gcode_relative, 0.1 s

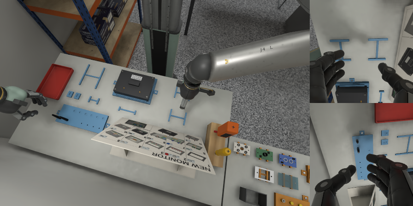R 560 -347 222, -9 0 -100, -100 1 9, 21, tips 0 -20 145, 23 19 146, 0 19 146, -23 19 147. L 330 224 130, -1 0 -100, 99 -11 -1, 69, tips 0 44 145, 23 -43 147, 0 -43 147, -23 -43 147. Base. Camera 621 170 789, -33 -11 -94, -26 96 -2

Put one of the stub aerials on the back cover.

T1 G91 G1 X-0.4 Y0.4 Z-23.5 A0.0 B0.0 C0.0 S21.7
T2 G91 G1 X0.0 Y0.4 Z-0.1 A0.0 B0.0 C0.0 S69.2
